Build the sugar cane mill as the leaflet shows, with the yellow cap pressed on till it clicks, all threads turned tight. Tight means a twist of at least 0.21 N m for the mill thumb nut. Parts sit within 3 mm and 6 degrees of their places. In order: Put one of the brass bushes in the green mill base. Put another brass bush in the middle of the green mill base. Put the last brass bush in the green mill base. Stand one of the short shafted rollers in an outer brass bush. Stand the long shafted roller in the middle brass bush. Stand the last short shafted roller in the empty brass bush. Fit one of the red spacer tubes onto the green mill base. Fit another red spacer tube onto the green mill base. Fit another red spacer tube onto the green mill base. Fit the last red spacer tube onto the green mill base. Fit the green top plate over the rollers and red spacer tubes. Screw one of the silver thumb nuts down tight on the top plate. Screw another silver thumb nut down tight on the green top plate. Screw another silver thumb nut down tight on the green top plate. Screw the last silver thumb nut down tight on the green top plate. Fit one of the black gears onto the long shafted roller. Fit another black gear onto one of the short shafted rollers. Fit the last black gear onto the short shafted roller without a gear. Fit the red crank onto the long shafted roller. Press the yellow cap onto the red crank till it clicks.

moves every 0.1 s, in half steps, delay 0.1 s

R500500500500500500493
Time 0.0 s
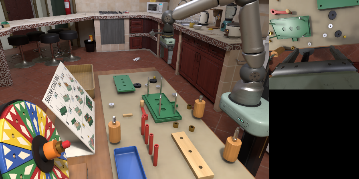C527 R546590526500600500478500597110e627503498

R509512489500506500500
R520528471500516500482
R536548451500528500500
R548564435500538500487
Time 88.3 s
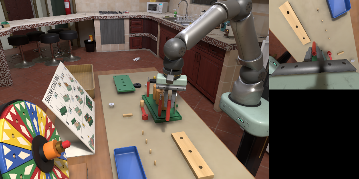C527 R539601426499600500401499516014e613510473

R542448608
R540450606
R537456598
R533466584
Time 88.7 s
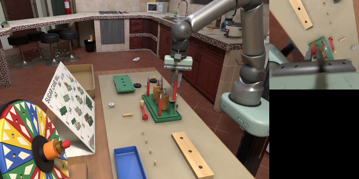C527 R548591450499600500401499516014e629502483

R521488556
R510510529
R504514512
hold
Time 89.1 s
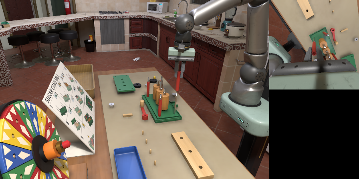C527 R552590460500600500401500516014e634501485

hold
hold
R500508500
R500516500
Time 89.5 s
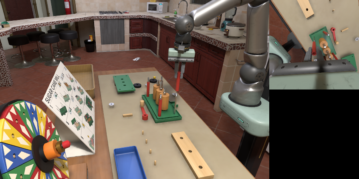C527 R553590460500600500401500516014e634501485

R498518500
R498514500
R500508500
hold
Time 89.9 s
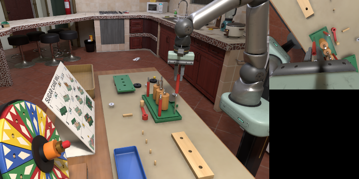C527 R552593461500600500401500516014e633502485

hold
R500500500
R500504500
R500526500
R500552500
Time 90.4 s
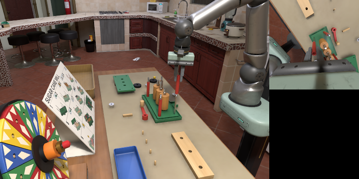C527 R552595460500600500401500516014e632502485

R500570500
R500596500
R500618500
R498604500
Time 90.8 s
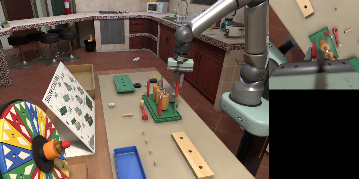C527 R552610460500600500401500516014e624504484

R502558502
R500542502500500500516
R500524502
hold
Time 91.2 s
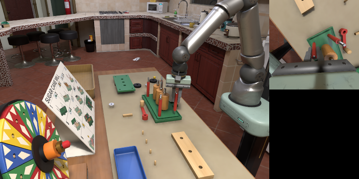C527 R553623460500600500401500516030e618506482

hold
hold
hold
hold
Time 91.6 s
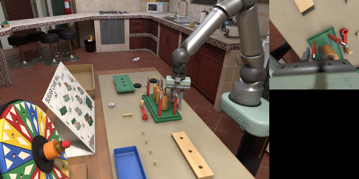C527 R553623461500600500401500516030e618506482

R500470500
R498440500500504500503
R496424502500520500500
R495426505500542500507
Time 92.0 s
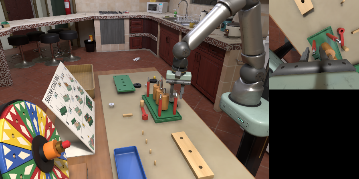C527 R552612461500600500403500522033e624504484

R489442505500570500500
R485462508500592500507
R483478510500604500500
R485484512500606500508
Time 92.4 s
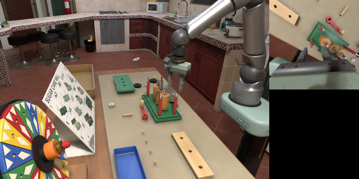C527 R549603463500600500436500577047e627503483

R485490510500608500500
R483492510500608500507
R483494510500608500500
R483494512500606500507
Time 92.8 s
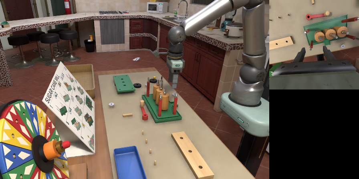C527 R546600465500600500513500599062e626504482

R483496510500606500500
R483498510500608500507
R483504510500606500500
R485506510500600500504
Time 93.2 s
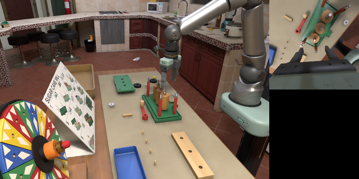C527 R542600467500600500581500559076e623505480

R489512507500578500500
R493516505500554500500
R497512504500528500500
R498504502
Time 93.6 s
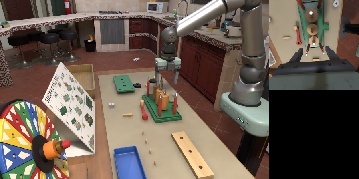C527 R540603469501600500598500519080e621506479

R500500500500502502500
hold
hold
hold
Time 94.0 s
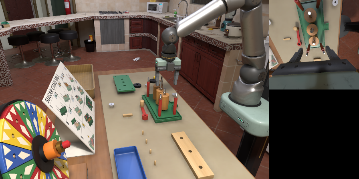C527 R540603469500600500598500518080e622505479

hold
B500495500
B500485500
B500474500
B500465500
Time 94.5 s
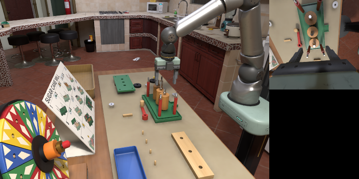C527 R539603474500600500598500518080e620505485

B500457501
B500449501
B500443500
B500438500
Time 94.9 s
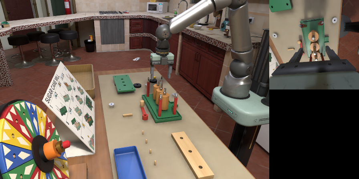C527 R534603495500600500598500518080e615505506

B500435501
B500433501
B500434500
B500436500
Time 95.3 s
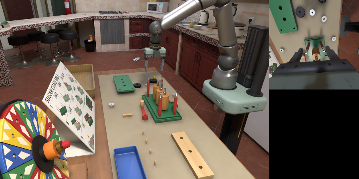C527 R527603524500600500598500518080e609505534

B500439501
B500444501
B500450500
B500457500
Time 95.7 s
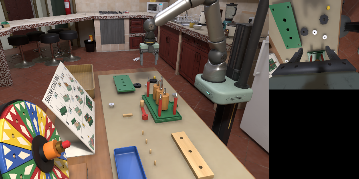C527 R521603550500600500598500519080e603505558

B500466500
B499476500
B499486500
hold
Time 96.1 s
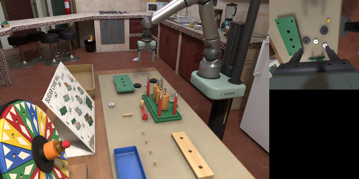C527 R519603560500600499598500519080e601505570

hold
hold
hold
hold
hold
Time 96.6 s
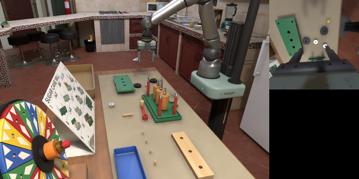C527 R519603559500600500598500519080e601505570

R492506499498502512500
R484514498495504525500
R478520499494506537500
R471524497492506547500
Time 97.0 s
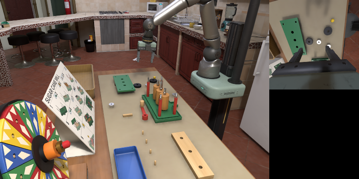C527 R516606559483598497597518516080e604504571

R469524498492506553500
R469522498493504555500
R469522496493502555500
R469520498493500555500
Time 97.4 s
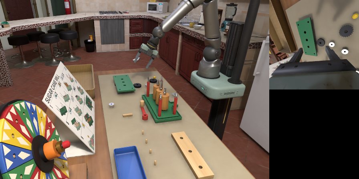C527 R509611558445583493582556511080e609503572

R469520498493500555500
R470518500493500555500
R473516497492496553500
R477514495492490549500
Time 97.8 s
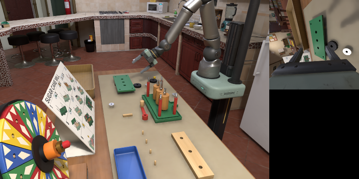C527 R503615558417554488553584508080e599506570

R481510494493486539500
R487506494493486527500
R494502497496492515500
R498500500499498506500
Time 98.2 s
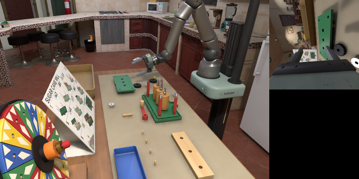C527 R500617557409535479534594507080e587512569

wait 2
R500500500
hold
R500504500
R494518503500500502500
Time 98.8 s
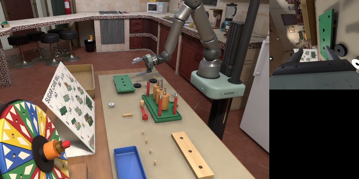C527 R500617557408534479533594507080e586513568

R485538508499500504500
R477556511499500506500
R473562511499500508500
R468550506499500508500
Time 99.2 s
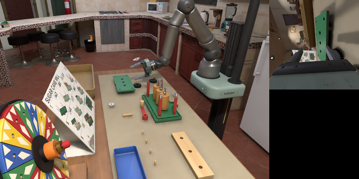C527 R496628559407529478529596507080e572523566

R464532498
R465516494e478524489
R471508494
R483504496
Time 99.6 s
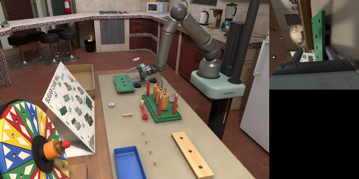C527 R488632558406527478527596506080e566529565

hold
hold
R500500500500500500497
hold
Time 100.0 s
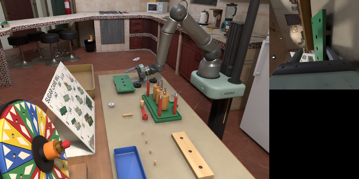C527 R488633558406527478527596506077e566529565

R500500500500500500483
hold
hold
R500496500500502500479
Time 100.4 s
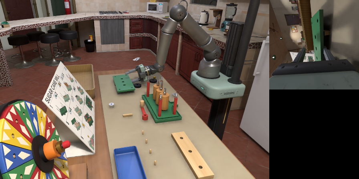C527 R488633558406528478527596506061e565529565

hold
hold
hold
R500498500498498500480
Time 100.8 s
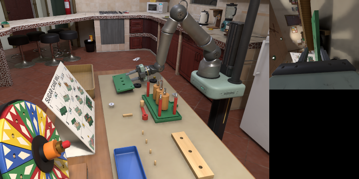C527 R488633558406528479527596506040e566529564

hold
R500500500500500500500
hold
R500498500500500500479
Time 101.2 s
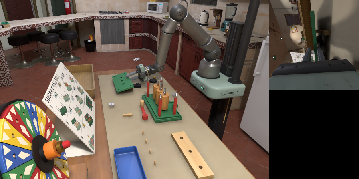C527 R488633558406527479527596506020e566529565

hold
hold
hold
hold
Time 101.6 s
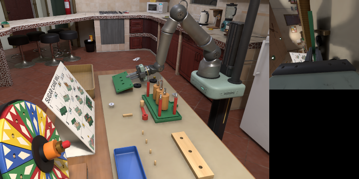C527 R488633558407529479528596506010e566529565

hold
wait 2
R502494500
hold
R502494498
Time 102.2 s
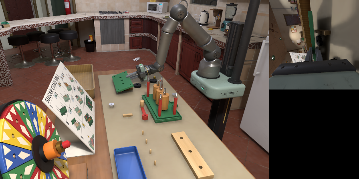C527 R488632558407529479528596506010e566529565

hold
R500496500
R500492502
R500470502499500504500
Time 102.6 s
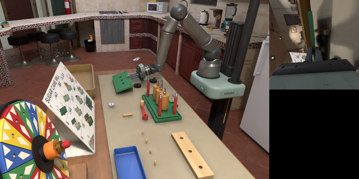C527 R488632558407529479528596506010e567528565

R502444498
R511430489499500506500
R523424473497500510500
R542428448496500513500
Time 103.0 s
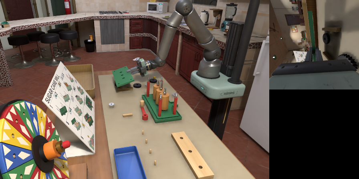C527 R490619555406526479525597506010e577519566

R560438428495500511500
R568446415497498510500
R570450415498498512500
R570454413496500513500
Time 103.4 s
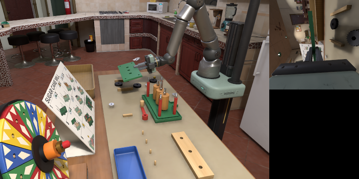C527 R504607539404519479519598505010e591511561

R570454413495498511500
R570452413497498510500
R572452413497498510500
R572454413496498513500
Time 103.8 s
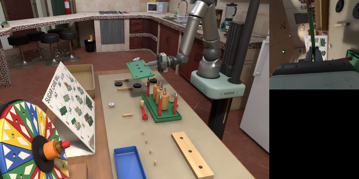C527 R520597519403513479513599503010e604507557

R570452413496498513500
R570452413497498510500
R570456415497498510500e538498479
R567468419496498513500
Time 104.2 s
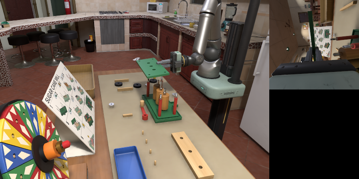C527 R536588501403507479507600502010e613505554

R558484428496498513500
R536514451497498508500
R519542475499498506500
R507554491499500506500
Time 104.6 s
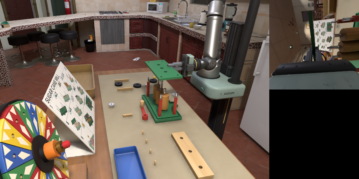C527 R545591489403501478501600500010e611510543

R502548498
R500526500499500504500
R498506502
hold
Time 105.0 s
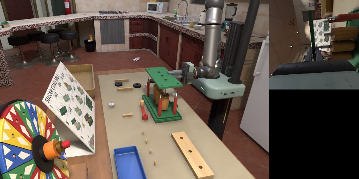C527 R545598489403500478500600500010e607514536

hold
hold
R500510500
R500522500
R500528500
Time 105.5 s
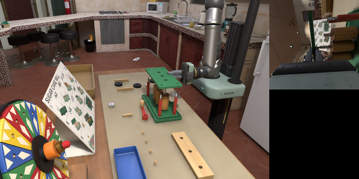C527 R545600489403500478500600500010e606516534

R502526500
R502528500
R500526500499500504500
R498514500
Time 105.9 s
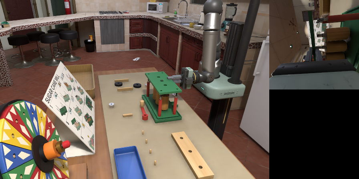C527 R545607489403500478500600500010e603521528

R498502500
R502498500
R504500501
R502502500
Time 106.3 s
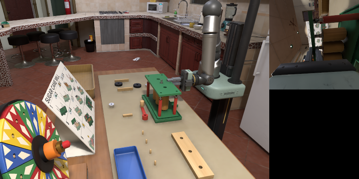C527 R545608489402499478499600500010e602522528

R500502500
hold
hold
hold
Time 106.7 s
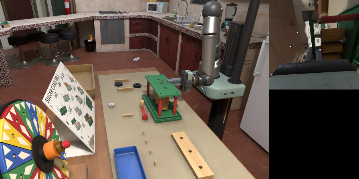C527 R545609489403500478499600500010e602523527

R500506500
R500516500
R498514498
R496504499
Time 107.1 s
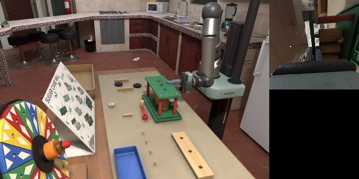C527 R545612489402499478499600500010e601525525

R500498498
R502498498
R504498498
R504498500
hold
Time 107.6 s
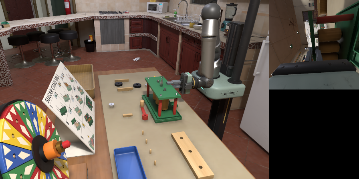C527 R545612489402499478499600500010e601525524

R502498502
R500498502
R496498502
R496498500
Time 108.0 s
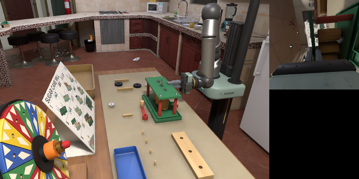C527 R545612489403499477499600500010e600525524

R498498498
R500500498
R502504498
R502504500
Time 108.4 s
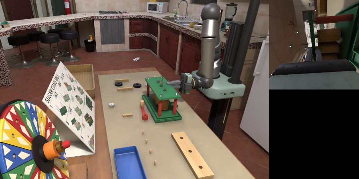C527 R545613489403499478499600500010e600526524

hold
hold
hold
R500502500
R500506500498500500512
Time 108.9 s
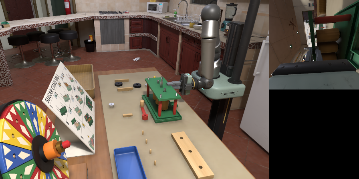C527 R545614489402500478499600500010e600527523

R500504500
hold
hold
hold
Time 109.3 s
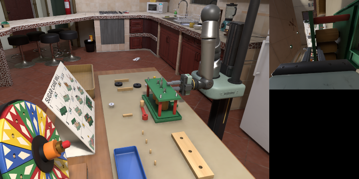C527 R545615489402499478500600499022e600527523

hold
hold
R500502500
R500504500
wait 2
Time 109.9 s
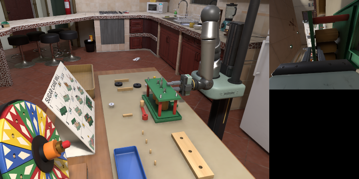C527 R545615489402499478499600499022e599528522

hold
R525500507
R550498512500498500500
R554490509502496498500
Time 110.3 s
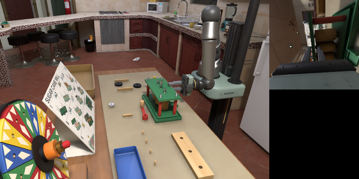C527 R550615491403499477500600499022e601527522

R539478505503492494500
R520456496504482485500
R504436485505474479500
R495420476509468475500
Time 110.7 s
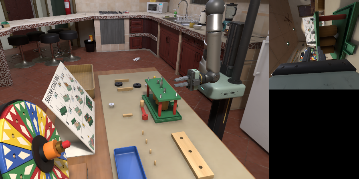C527 R555606490407510465509600503022e608514537

R496410470513462472500
R502416486517460474500
R508430503519460473503
R495454493519462475500
